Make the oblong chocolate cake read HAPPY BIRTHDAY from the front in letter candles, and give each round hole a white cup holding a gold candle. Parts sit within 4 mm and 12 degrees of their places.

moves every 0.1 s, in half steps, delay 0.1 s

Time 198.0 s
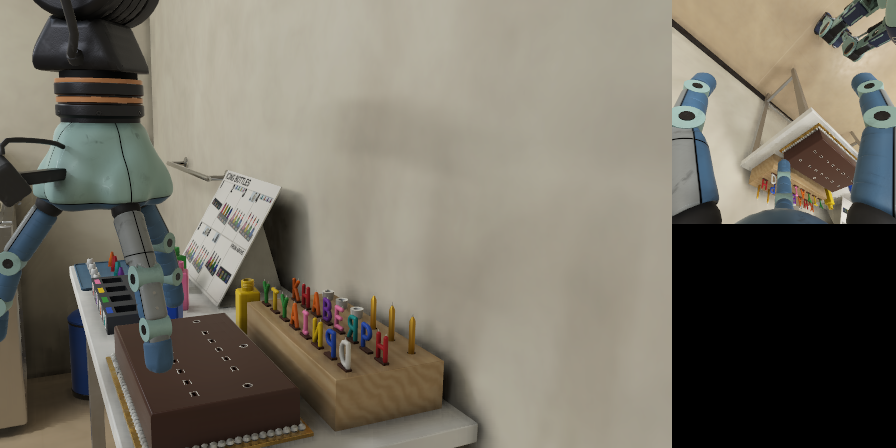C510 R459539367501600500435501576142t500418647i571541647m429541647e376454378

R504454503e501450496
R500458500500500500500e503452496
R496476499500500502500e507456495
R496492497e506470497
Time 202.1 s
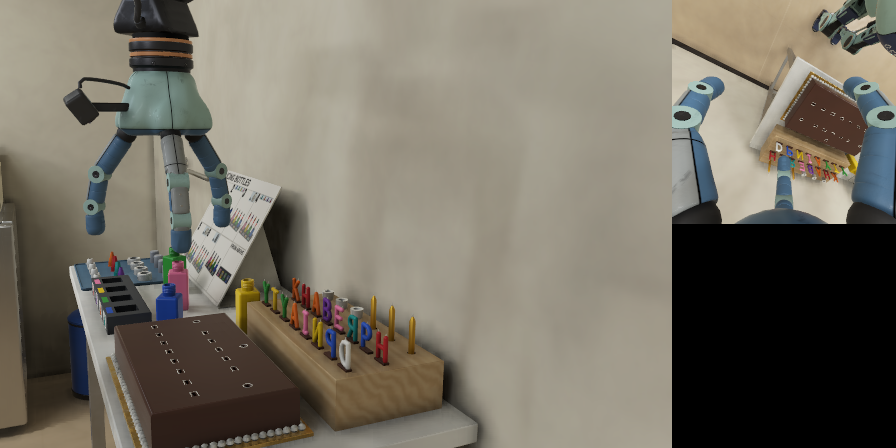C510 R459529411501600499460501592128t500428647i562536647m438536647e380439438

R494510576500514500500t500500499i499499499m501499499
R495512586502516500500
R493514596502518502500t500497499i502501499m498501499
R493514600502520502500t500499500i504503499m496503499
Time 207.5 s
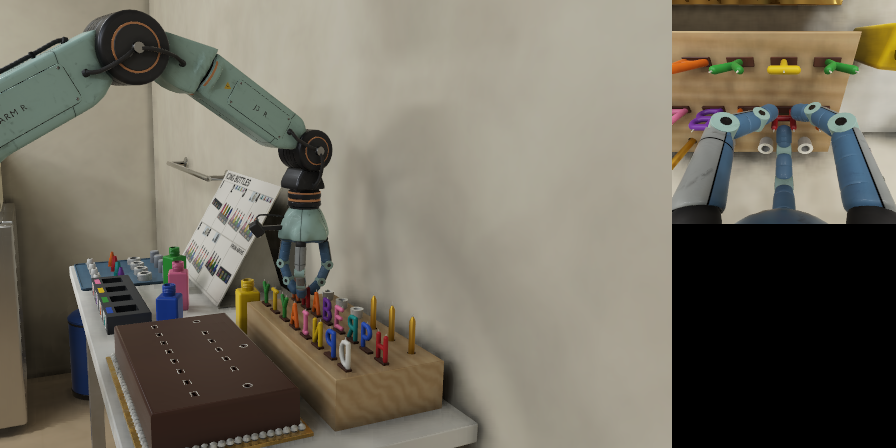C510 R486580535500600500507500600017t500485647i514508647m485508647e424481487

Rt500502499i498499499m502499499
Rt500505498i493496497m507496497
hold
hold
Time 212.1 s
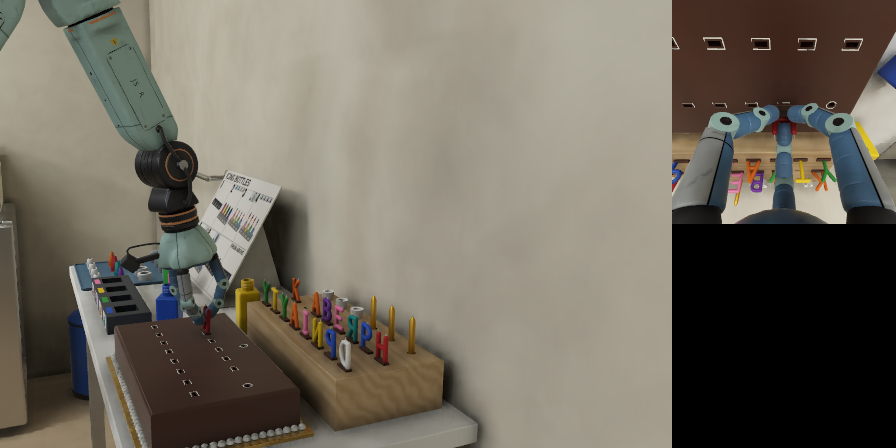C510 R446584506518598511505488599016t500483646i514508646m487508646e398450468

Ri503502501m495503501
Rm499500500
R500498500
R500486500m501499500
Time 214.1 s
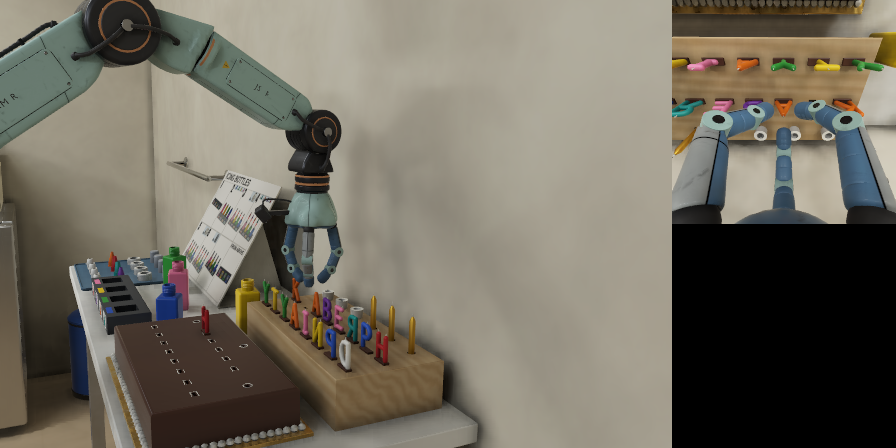C510 R491572524500600500507500600027t500479646i518511647m481510647e424474480

hold
R500500500
hold
R500504502
R500520502
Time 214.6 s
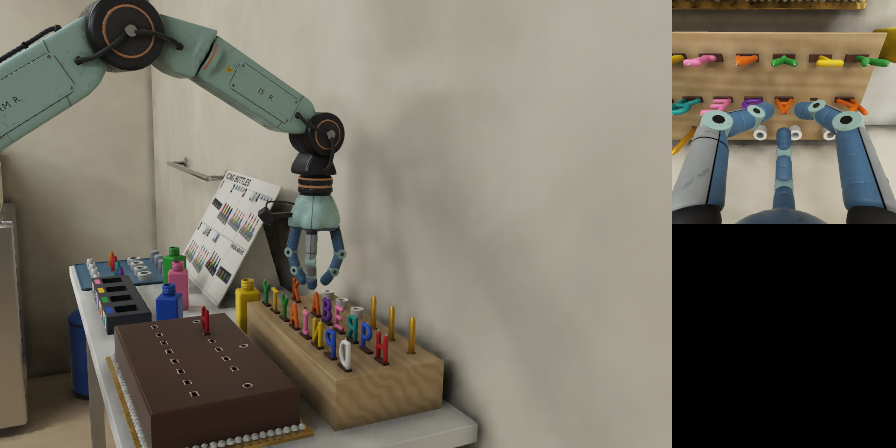C510 R492573524500600500507500600027t500479646i518511647m481510647e425476481

R500538500
R502548500
R500550500t500505500i495497500m506497500
R500540500t500503500i498499499m502499499
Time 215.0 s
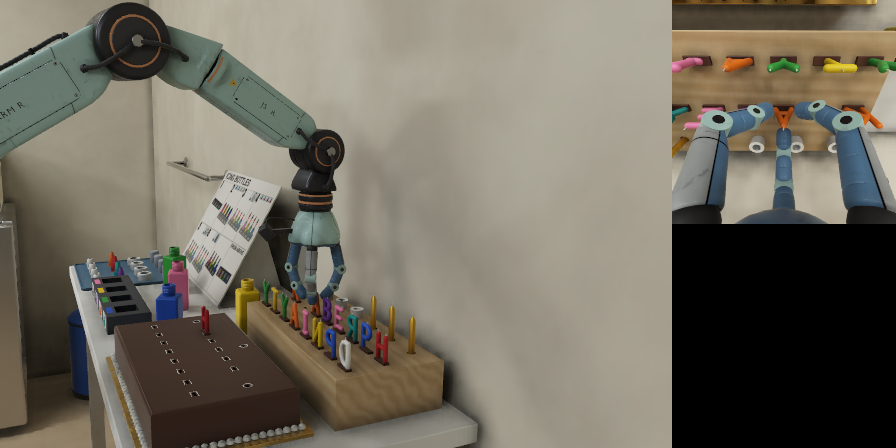C510 R492581525500600500507500600026t500479646i518511647m481510647e426479482

R500522500t500504498i494496497m506497497
R500510500t500505500i495497500m505497500
Rt500504501i497498501m503498501
Rt500502501
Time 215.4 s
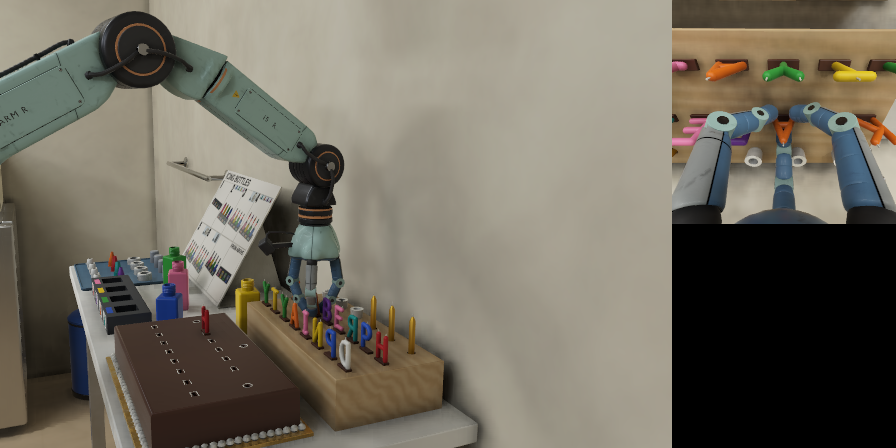C510 R492586525500600500507500600014t500485646i513507646m487507646e428482483

Rt500504500i497498500m504498500
Rt500502499i496498498m504498498
Rt500503498i495497497m506497497
R500494500t500504498i494497497m507496496
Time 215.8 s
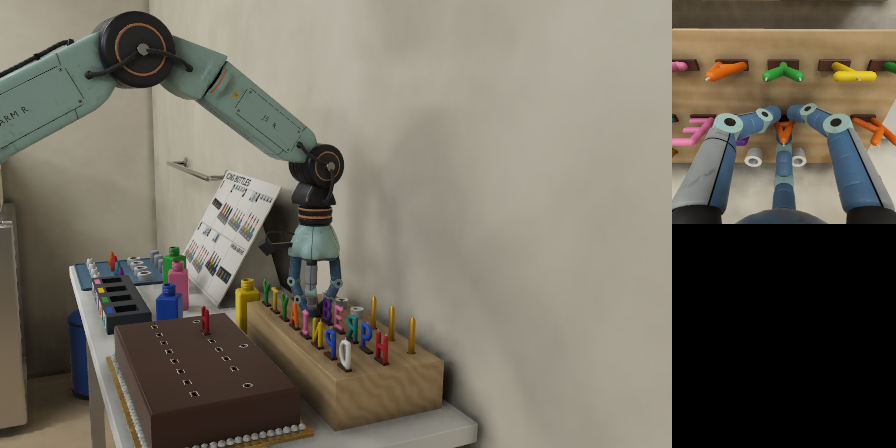C510 R492586525500600500507500600010t500487647i511506646m489507647e428482483

R500486500t500505498i495498498
R500476500t500504499m506496497
R500466500i496500499
R500454500
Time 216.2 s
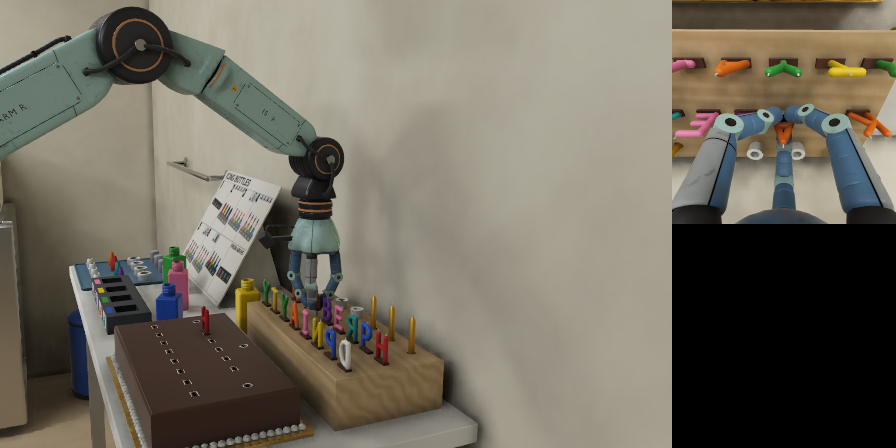C510 R492582525500600500507500600007t500489646i510504645m489506646e427480482

R496444497i496501499
R483440488
R467440477
R446448463500500502500
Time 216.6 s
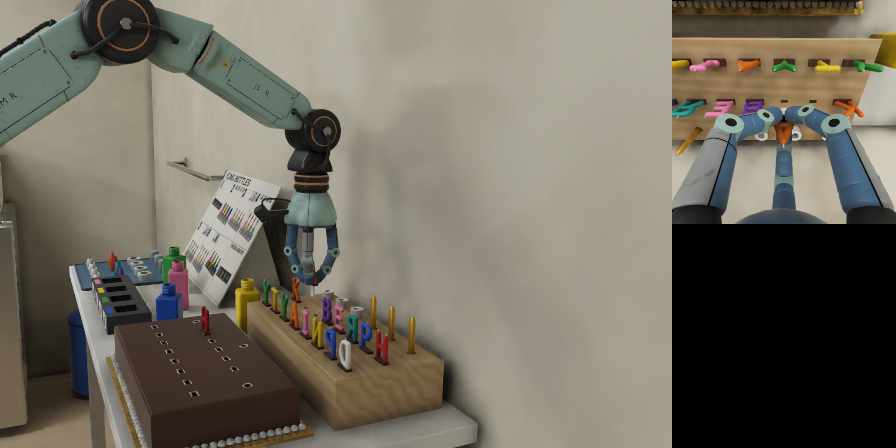C510 R489570523500600500507500600007t500489646i509504646m489507647e423474480

R430460452
R420474447498500502500
R417486444
R419502445497500504500
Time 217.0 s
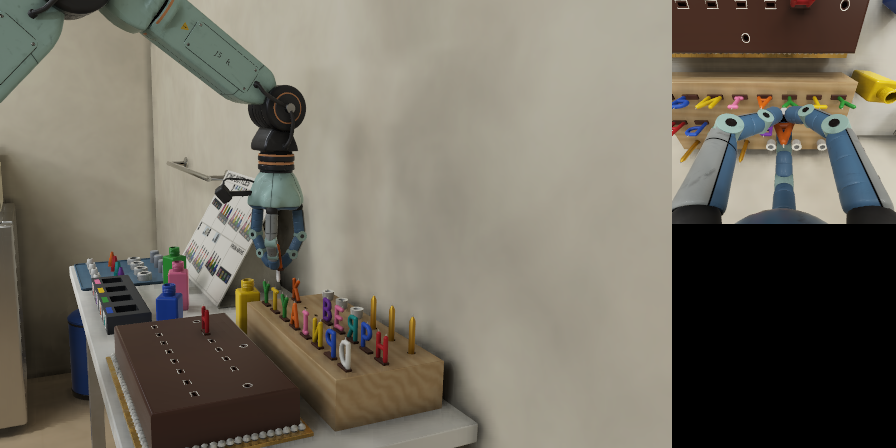C510 R474562512500600500507500600007t500489646i509505646m489507647e412459472

R419514443
R424532447
R435546455497500504500i496501499m506495497
R454554470
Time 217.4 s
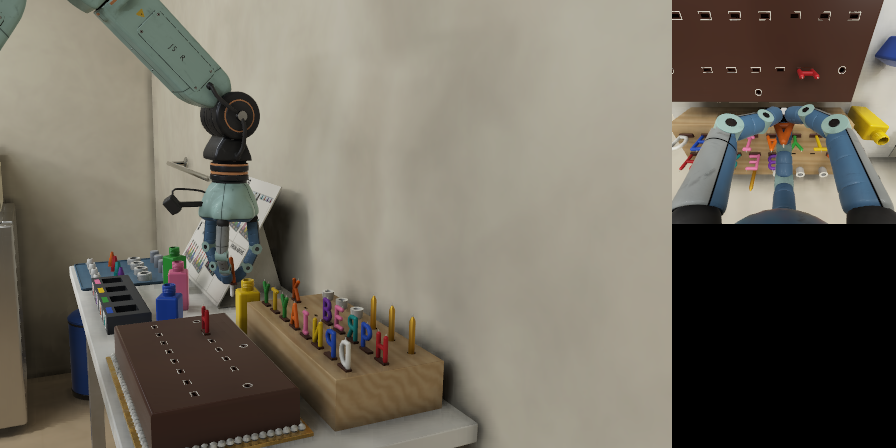C510 R457567501499600499507501600007t500489646i509505646m489507647e401450465

R472554482
R487544490500500502500i496498498m507496497
R495530495
R498516498
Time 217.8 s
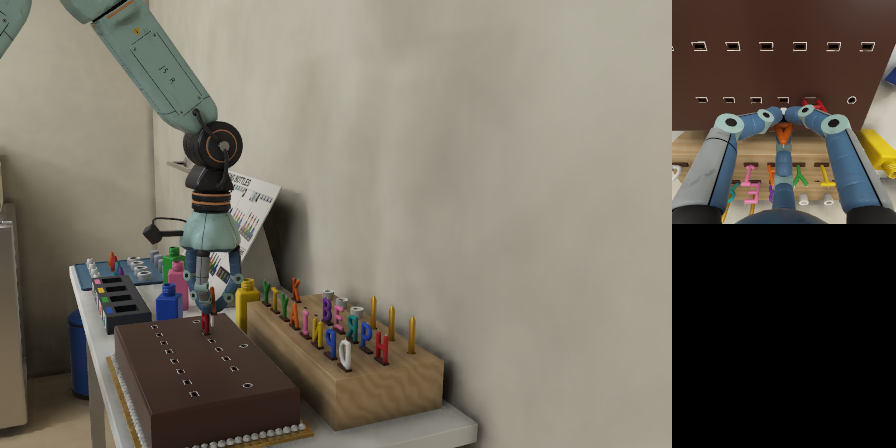C510 R451578497497600499507502600007t500489646i509504646m489506647e403451465

hold
hold
hold
R498514500500506498500
R496524499501512496500
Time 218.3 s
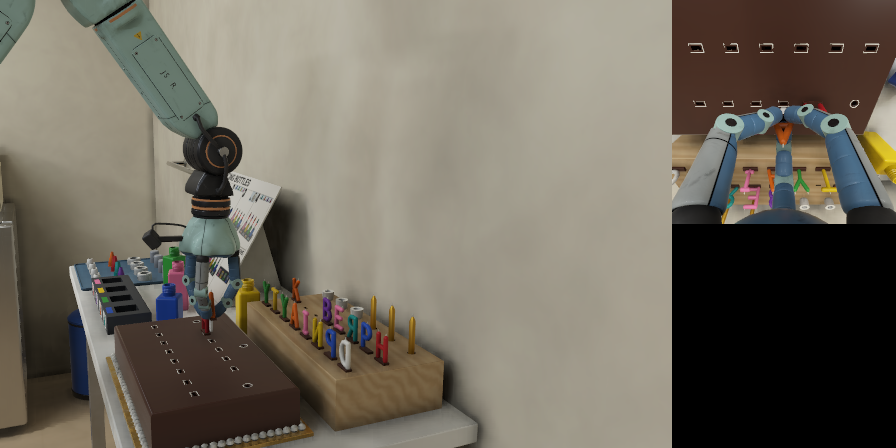C510 R451579497497600499507502600006t500489646i509504646m489506647e404452466

R500522502500510498500
R504512503
R504510501i495500498m506496497
R500510500
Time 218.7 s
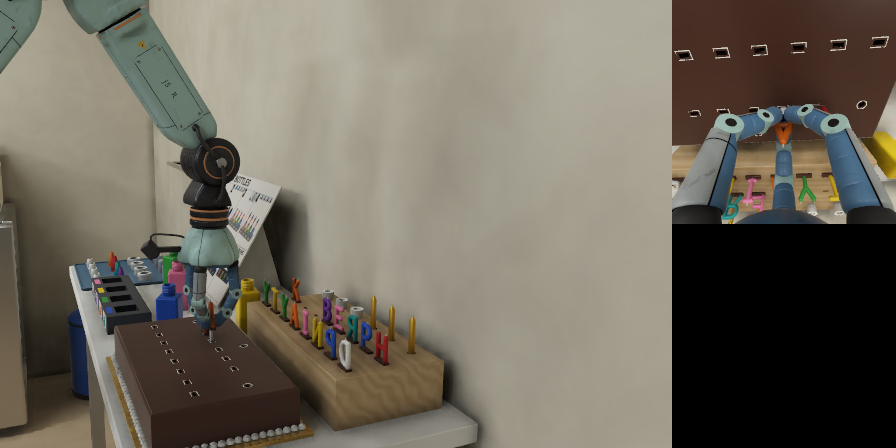C510 R451583497498600499513501599006t500489646i509504646m489506647e406454467

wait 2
R500500500
hold
R500502500
R500510500
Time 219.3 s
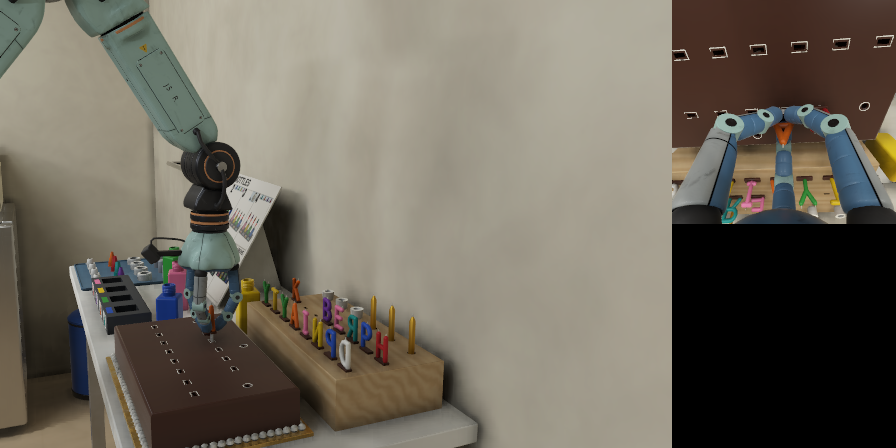C510 R451584497498600499513501599006t500489646i509504646m489506647e406454468

R500518500
R500518500
R500514500t500502499i496501499m504496498
Rt500501499i499500499m502499499
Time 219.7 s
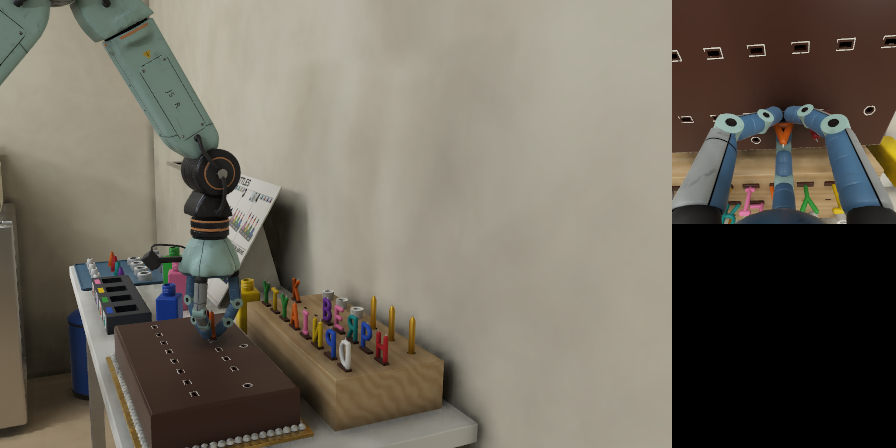C510 R451587497498600499513501599006t500489646i509504646m489506647e408456469

Rt500499500i501500500m499501500
Rt500497500i503501500m497502500
Rt500495500i505503500m496502500
Rt500491500i508506500m493504499
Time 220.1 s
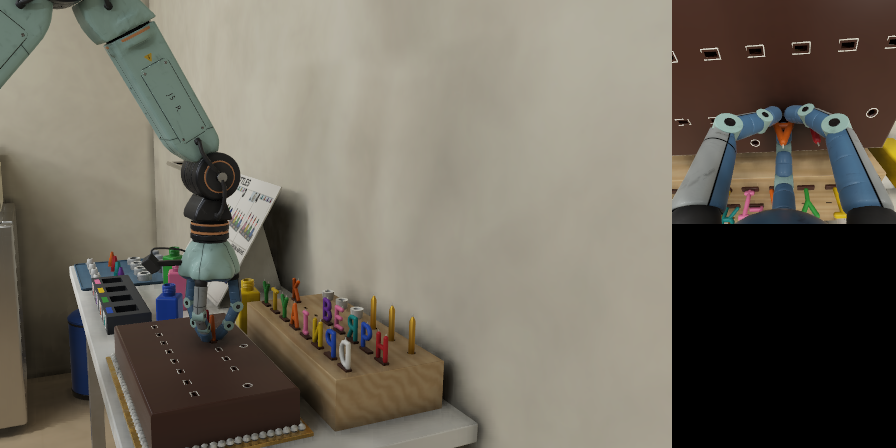C510 R451588497498600499513501599009t500488646i510504646m487507647e409456469

Ri507505501m495503500
Rt500495501i505504501m497502500
R500498500
R500486500
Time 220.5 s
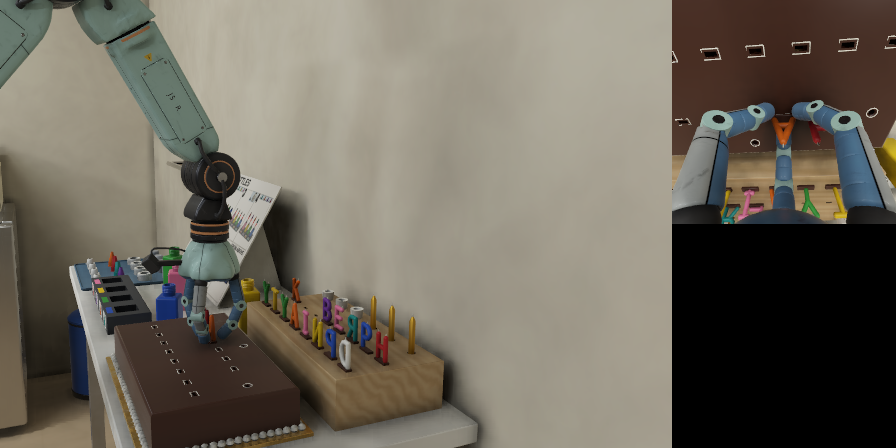C510 R451588497498600499513501599025t500479646i517509646m482510647e409456469

R500472500
R500452500
R504436499
R527436494
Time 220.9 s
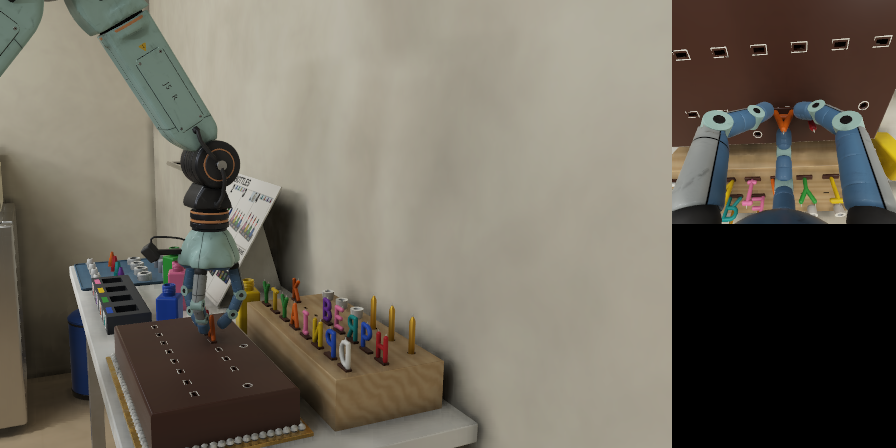C510 R451582497498600499513501599026t500479647i518510646m482510647e405453467

R556444487500498500500
R581460481
R596474479500498500500
R600486477500496500500
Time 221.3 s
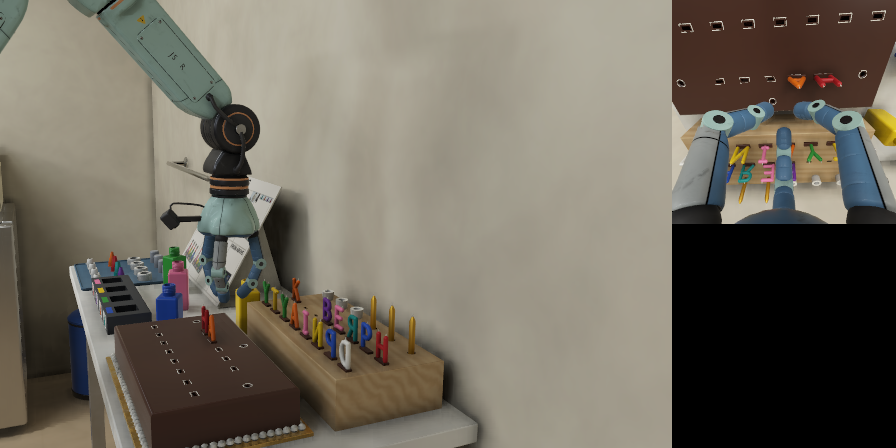C510 R462570494499600499512501599026t500479647i518510646m482510647e404451463

R604492476500496498500
R602496475
R602500475500498498500
R602506477
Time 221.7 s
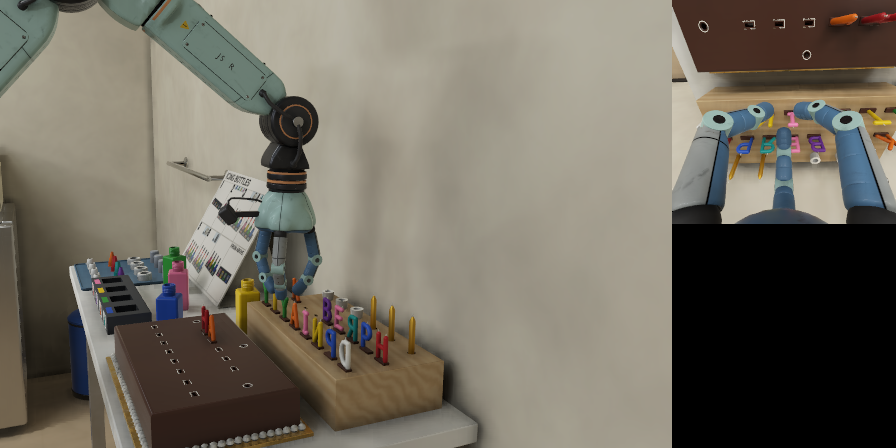C510 R484567489498600500510501599026t500479647i518510646m482510647e416459462

R600512477500498498500
R586516479501496496500
R569518485
R546518490500498498500
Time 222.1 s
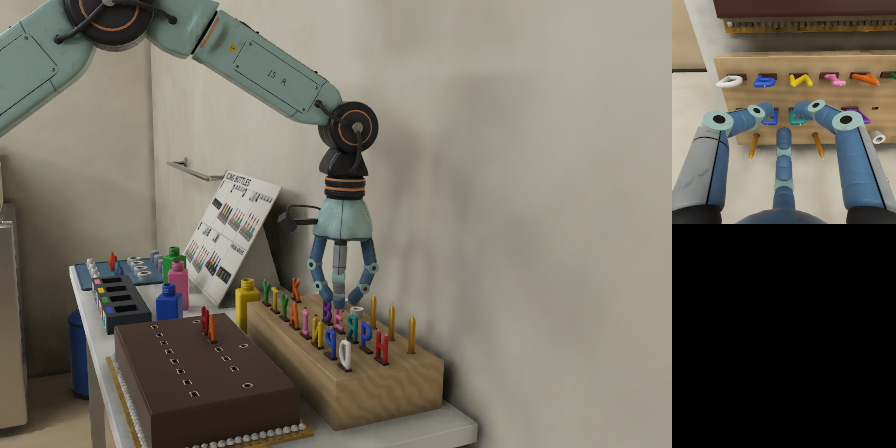C510 R505569484499600500508500600026t500479647i518510646m482510647e430472461

R525518495
R510512497
hold
hold
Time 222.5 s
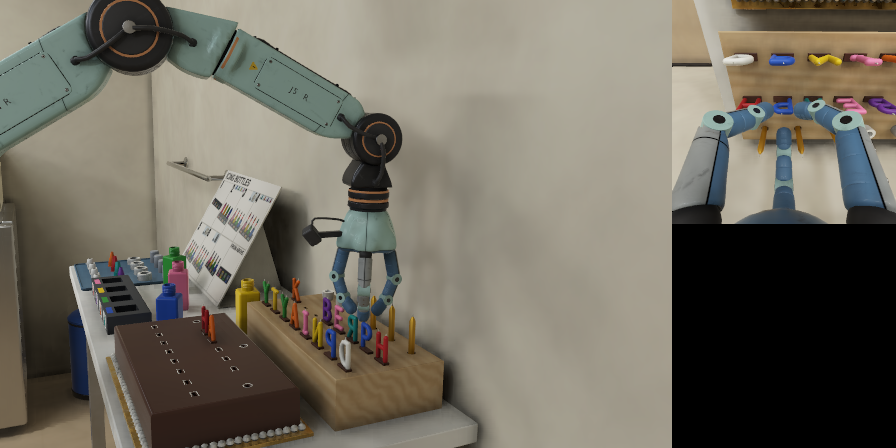C510 R512573482499600500507500600026t500479647i518510646m482510647e435478461

hold
R500512498
R498524498
R498530498
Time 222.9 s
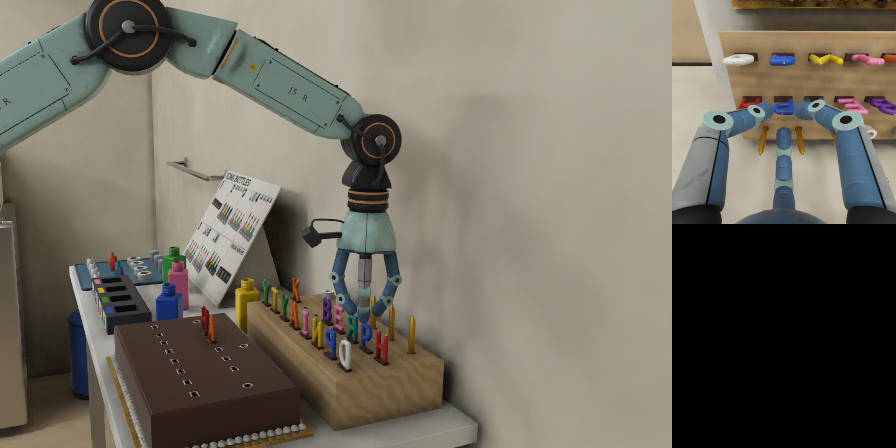C510 R512574482500600500507500600026t500479647i518510646m482510647e435478461

R500530500t500507500i495498500m506497500
R500524500t500503499i498500499m502499499
R500514500t500505498i494497498m507496497
R500506500t500505500i496498500m505497500
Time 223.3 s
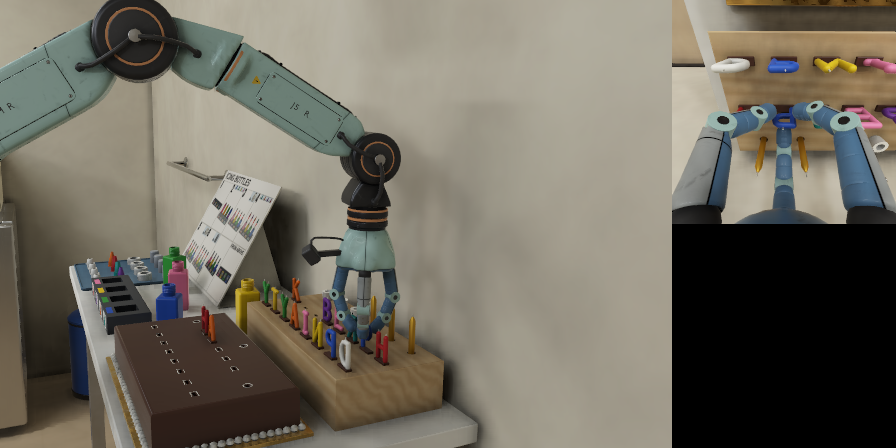C510 R512580482500600500507500600020t500483647i516509646m484509647e436480461

Rt500504501i498498501m503498501
Rt500503501i498499501m502499501
Rt500503500i497498500m503498500
Rt500501499i499499499m502499499
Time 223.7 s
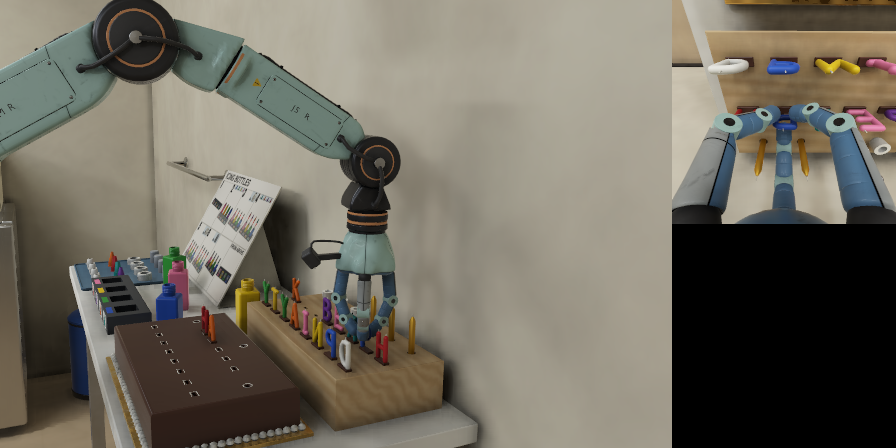C510 R512581482500600500507500600012t500487647i513507647m488507647e437481461

Rt500504498i496498498m506497497
R500494500m505497497
R500488500
R500478500
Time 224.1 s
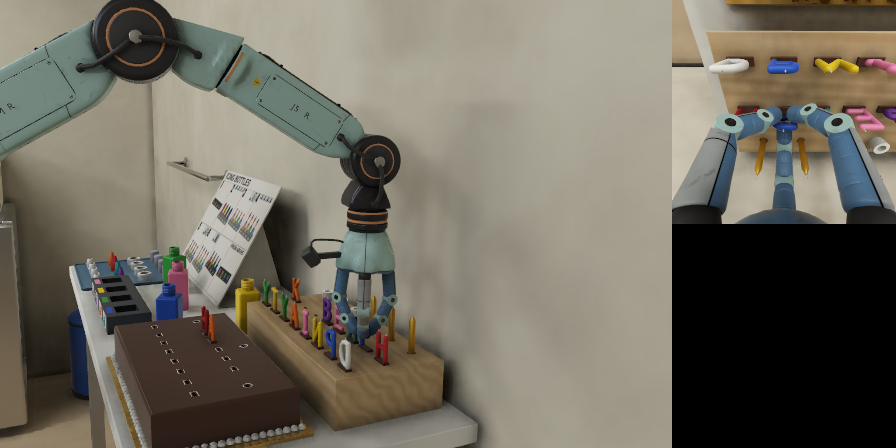C510 R512580482500600500507500600008t500489646i511506646m490507646e436480461

R500466500
R500454500m504496498
R496446499
R480438501
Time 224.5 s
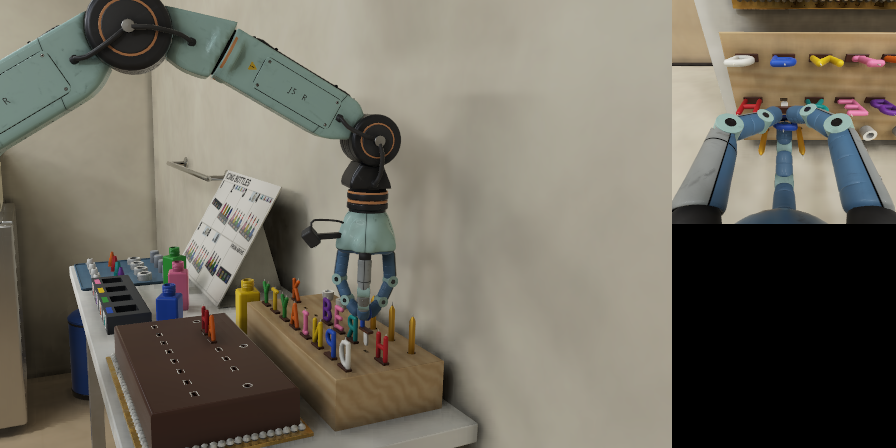C510 R512572482500600500507500600008t500489646i511506645m489506646e435478461

R459440505m505496497
R430458507t500503499
R408478510i497500499
R400494511
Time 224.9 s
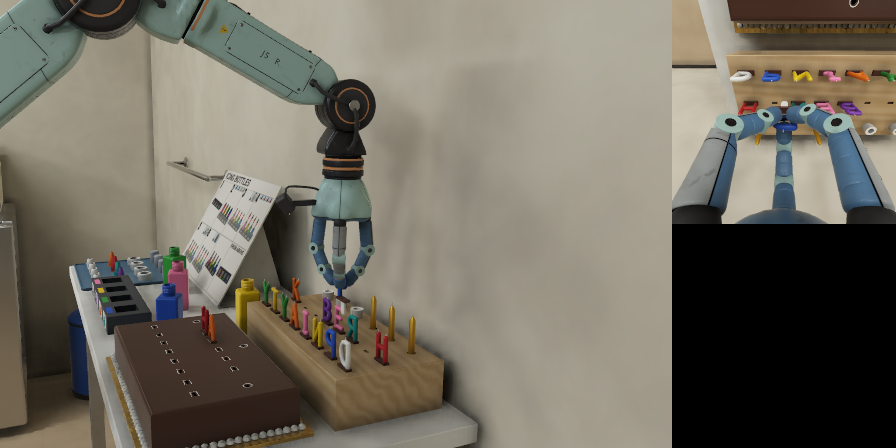C510 R501561483500600500507500600007t500489646i511505645m490506646e425466460

R398506509m506496497
R398516509
R402522509
R404528509
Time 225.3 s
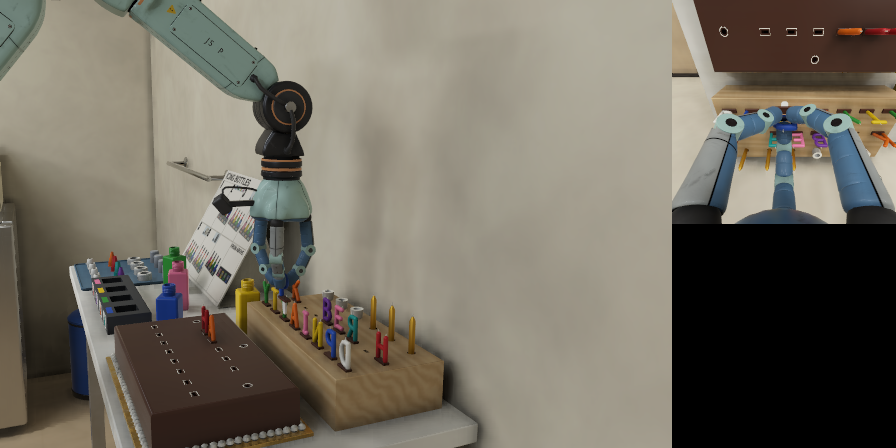C510 R478563485501600500507500600007t500489646i510506645m490506646e411454459

R408532508
R422532508
R439532506
R459528503
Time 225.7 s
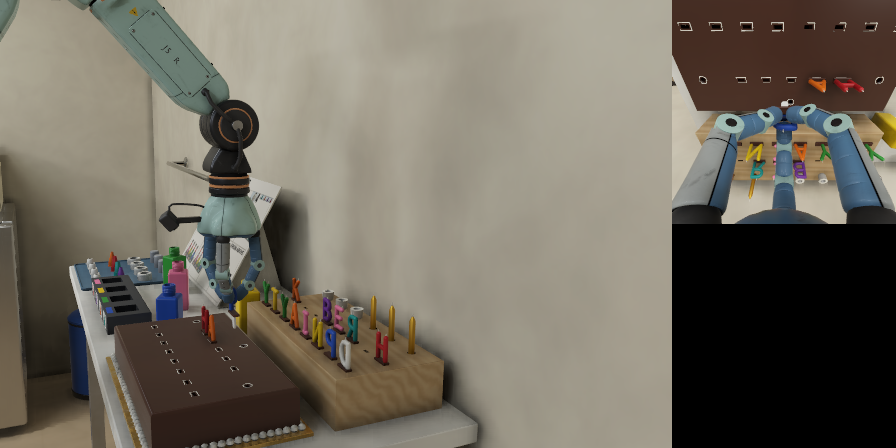C510 R460570487500600500507500600007t500489646i510506645m490506646e402449459

R477524503
R492514501
R498504500
hold
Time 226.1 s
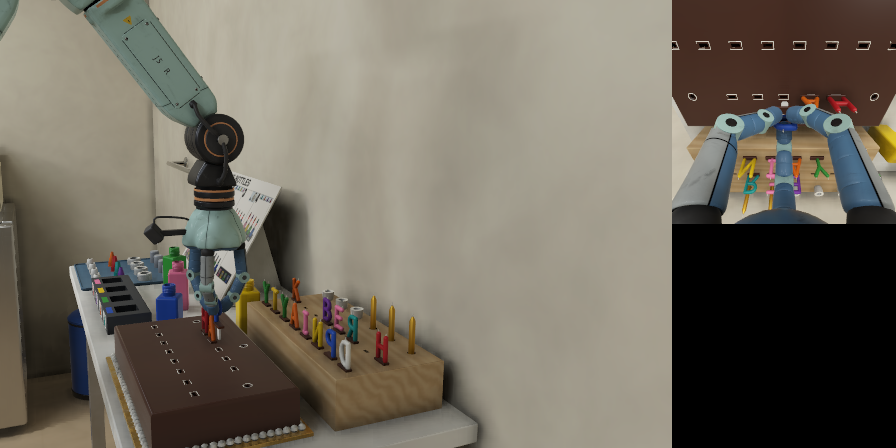C510 R455574487500600500507500600007t500489646i510506645m490506646e401449460

Rm505495497
R500502500
R502512500496500501500
R502524500493500505500
R504522503
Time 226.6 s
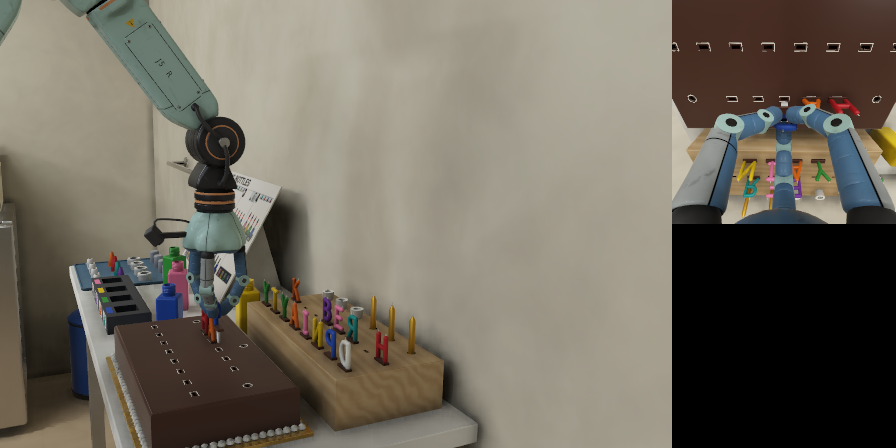C510 R455576487499600498507502600007t500489646i510506645m489506646e402450461

R504514503
R500508500
R500508498t500504498i497498498m506497497
R500506500
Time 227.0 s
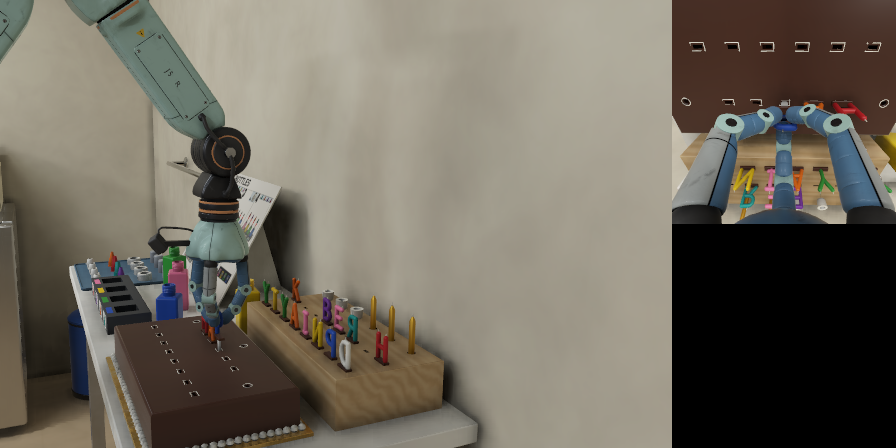C510 R456579488497600497507503600007t500489646i510506645m489506646e405452463

R500504500498500500500
hold
Rt500503499i497501499m505495497
hold
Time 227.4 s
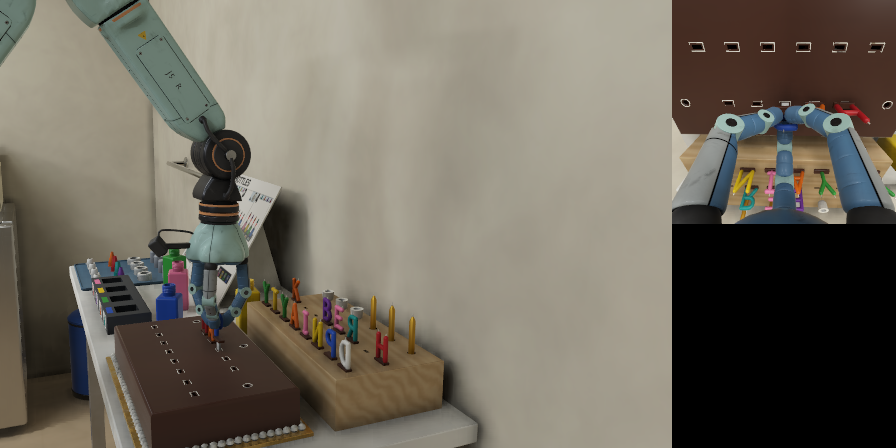C510 R456580487498600496507504600006t500490646i510504645m490507646e406452463

R500510500
R500520500
R500520500
R500514500t500502499m504496498
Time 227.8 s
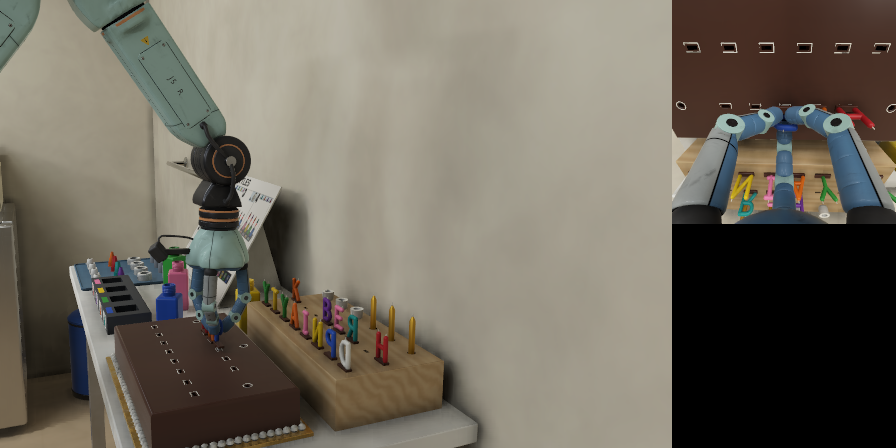C510 R456582487497600496507504600006t500490646i510505645m490506646e407453464

R500508500t500501500i499500500m501499500
Rt500499500i501501500m499501500
Rt500497500i503502500m497502500
Rt500494500i505503500m495503500
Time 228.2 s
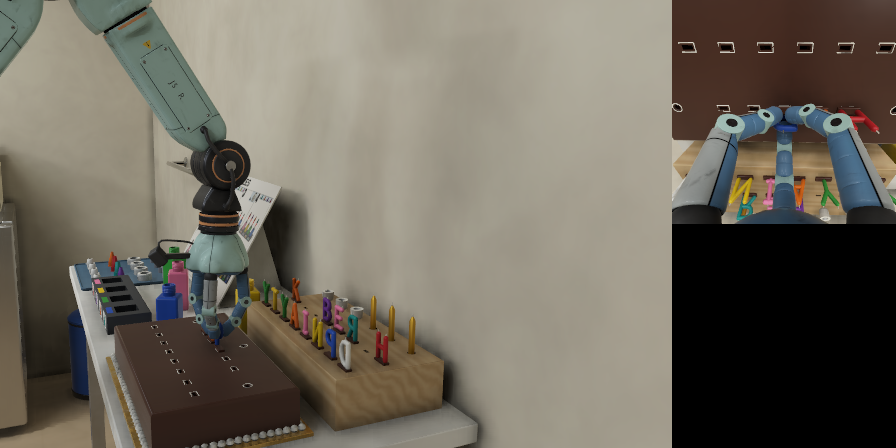C510 R456584487498600496507504600007t500489646i510505645m489507646e408454464

Rt500489500i509506501m492504500
Rt500491500i507504501m492504500
Rt500495500i504503501m496502500
R500498500i501501501
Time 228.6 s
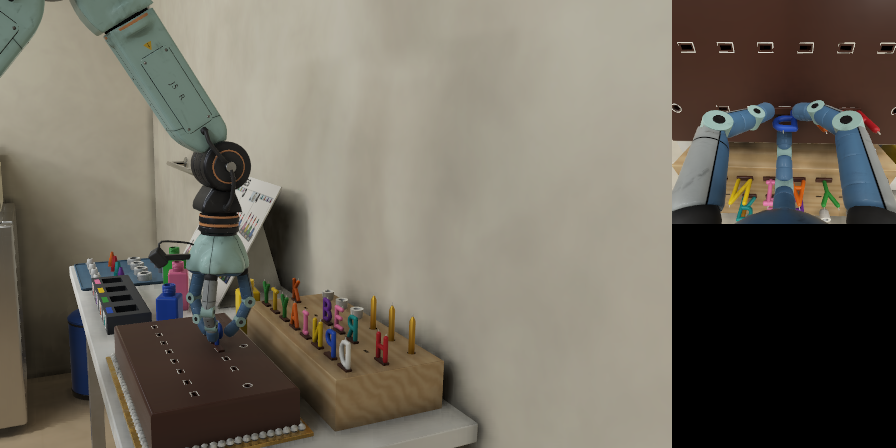C510 R456584487498600496507504600026t500479646i518510645m482511646e408454464

R500486500
R500470500
R500452500m500499500
R506442499
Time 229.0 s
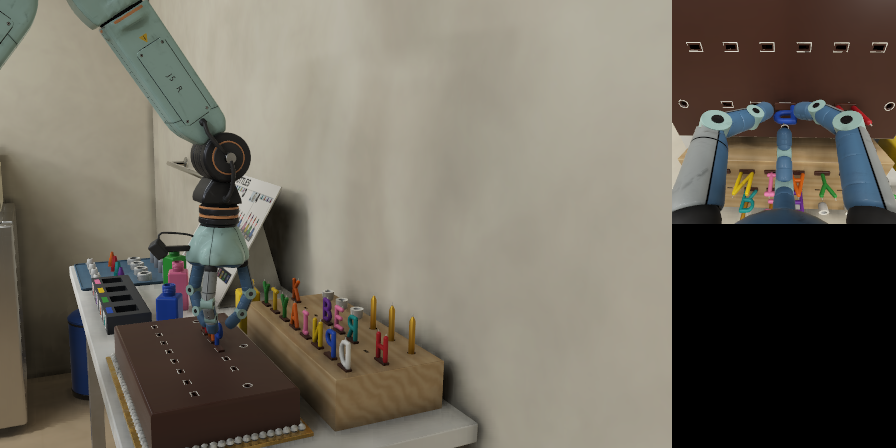C510 R456579487498600496507504600027t500478646i518510646m481511646e407453463

R536452491502500500500
R571468481
R596482473502500500500
R603490469502500498500
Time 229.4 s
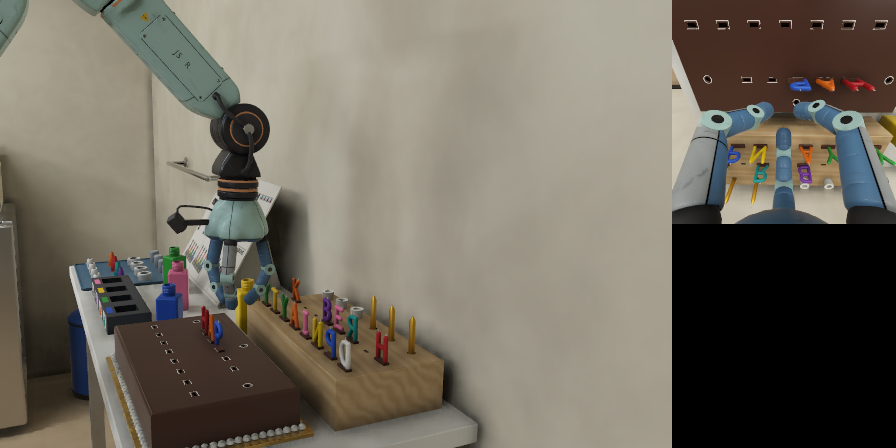C510 R466570485498600498507503600026t500479646i518510646m481510646e405451460

R603496471
R601502471501500496500
R590508474503500496500
R575512480
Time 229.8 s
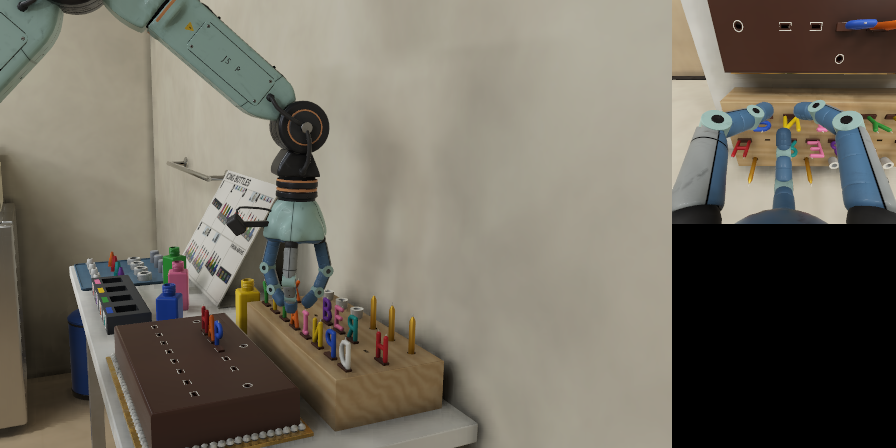C510 R489569478499600499507501600026t500479646i518510646m481510646e417459458

R550516487
R529518492
R512510498
R504502501500500498500
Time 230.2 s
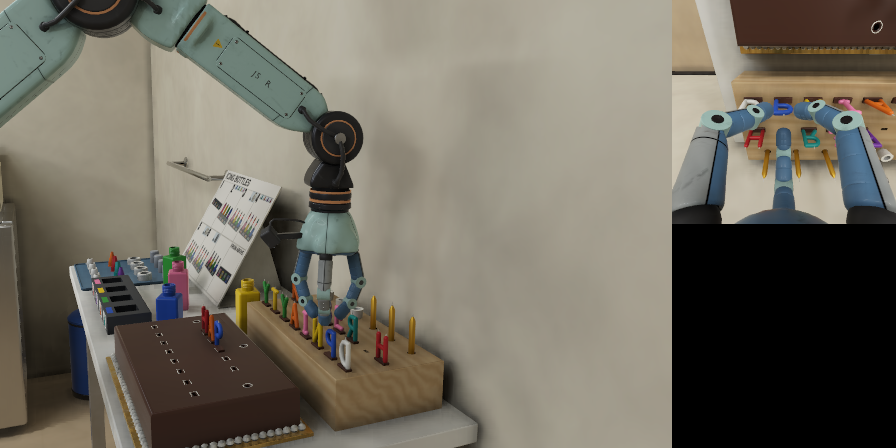C510 R498573475499600500507501600026t500479646i518510646m481510646e426466457

R500500500
hold
R500502500
R500512500
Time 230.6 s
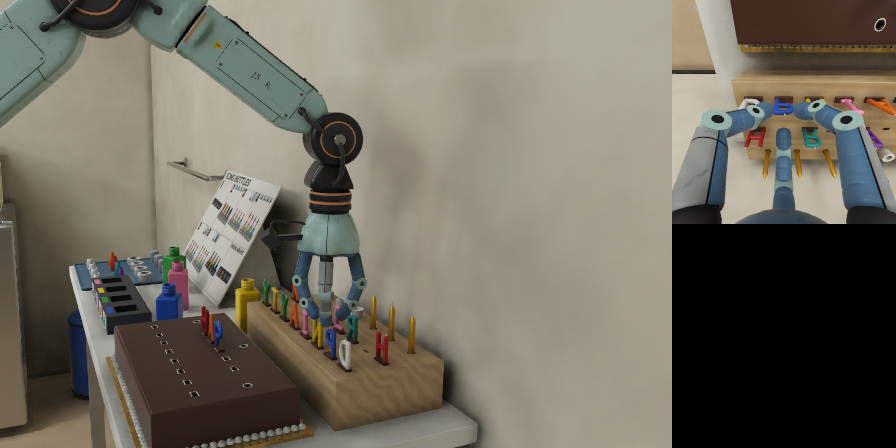C510 R499573475500600500507500600026t500479646i518510646m481510646e426466457

R498524500
R498530500
R500532500t500505500i496498500m505498500
R500524500t500504500i499499500m502499500
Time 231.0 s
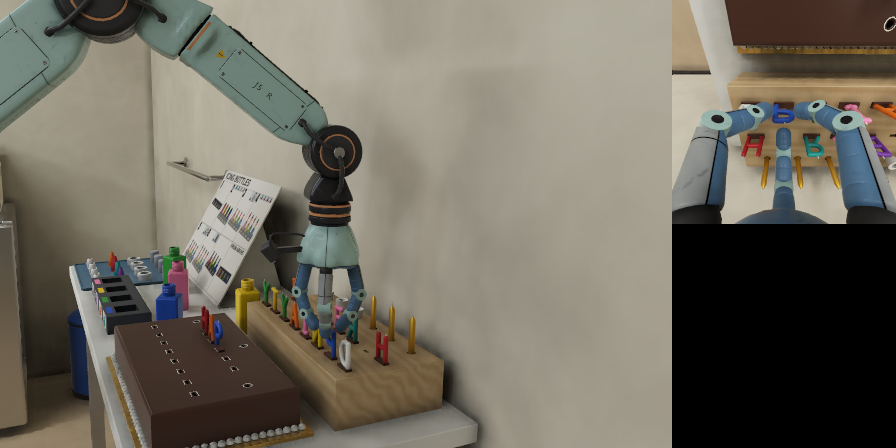C510 R498578475500600500507500600026t500479646i518510646m481510646e427468458

R500516500t500504499i495497498m505497498
Rt500504500i496498500m504498500
hold
Rt500503501
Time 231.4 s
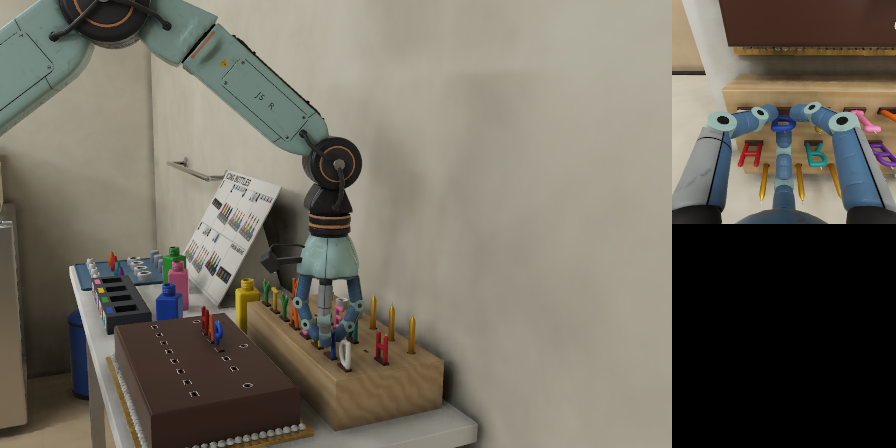C510 R499581475500600500507500600016t500484646i514508646m486508646e429470458

Rt500504501i497498501m503498501
Rt500504500i496498500m504498500
Rt500502499i497498499m503498499
R500494500t500505498i494497497m506496497
